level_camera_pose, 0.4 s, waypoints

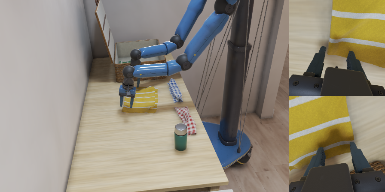R -130 881 1621, -16 99 2, -98 -17 11, 58. L -162 882 1371, -16 99 2, 98 16 -10, 50. Base. Camera 926, -3 52 86, 100 6 0
R467720655484599502402483511058 L459721593484599502598516490050 B500500500

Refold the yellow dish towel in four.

R468710654489599499401489490058 L466711595488599499599512511059
